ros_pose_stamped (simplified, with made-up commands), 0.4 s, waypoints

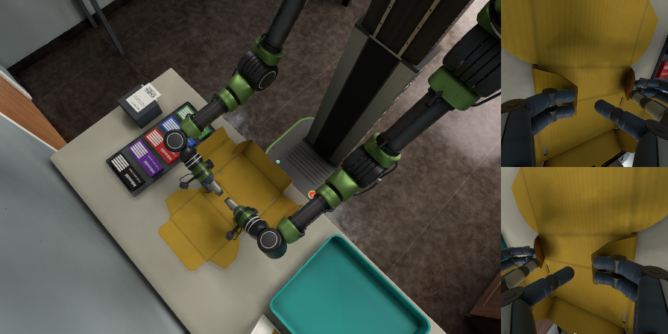R 593 -96 855, 0 47 -88, 0 -88 -47, 25, tips 0 -22 130, 12 20 131, -12 20 131. L 592 9 855, -1 -47 -88, -1 -88 47, 24, tips 0 22 129, 12 -20 131, -12 -20 131. Base. Camera 712 186 1943, -24 -23 -94, -72 69 2
right_pose: {position: {x: 0.5927, y: -0.0958, z: 0.8549}, orientation: {x: -0.971, y: 0.002, z: 0.000, w: 0.241}}
right_gripper: {position: 0.0246}
right_thumb: {thumb_x: 0.0000, thumb_y: -0.0220, thumb_z: 0.1296}
right_index: {index_x: 0.0115, index_y: 0.0198, index_z: 0.1310}
right_middle: {middle_x: -0.0115, middle_y: 0.0197, middle_z: 0.1311}
left_pose: {position: {x: 0.5923, y: 0.0090, z: 0.8549}, orientation: {x: 0.971, y: -0.007, z: -0.003, w: 0.240}}
left_gripper: {position: 0.0245}
left_thumb: {thumb_x: 0.0000, thumb_y: 0.0218, thumb_z: 0.1294}
left_index: {index_x: 0.0115, index_y: -0.0200, index_z: 0.1305}
left_middle: {middle_x: -0.0115, middle_y: -0.0195, middle_z: 0.1306}
base: {forward: 0.0000, left: 0.0000, turn_left: 0.000}

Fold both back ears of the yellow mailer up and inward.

right_pose: {position: {x: 0.5936, y: -0.0849, z: 0.8233}, orientation: {x: -0.940, y: 0.004, z: -0.002, w: 0.342}}
right_gripper: {position: 0.0268}
right_thumb: {thumb_x: 0.0000, thumb_y: -0.0222, thumb_z: 0.1297}
right_index: {index_x: 0.0115, index_y: 0.0221, index_z: 0.1313}
right_middle: {middle_x: -0.0115, middle_y: 0.0217, middle_z: 0.1311}
left_pose: {position: {x: 0.5935, y: -0.0027, z: 0.8236}, orientation: {x: 0.939, y: -0.003, z: -0.001, w: 0.343}}
left_gripper: {position: 0.0267}
left_thumb: {thumb_x: 0.0000, thumb_y: 0.0220, thumb_z: 0.1295}
left_index: {index_x: 0.0115, index_y: -0.0209, index_z: 0.1309}
left_middle: {middle_x: -0.0115, middle_y: -0.0225, middle_z: 0.1316}
base: {forward: -0.0001, left: 0.0000, turn_left: 0.000}
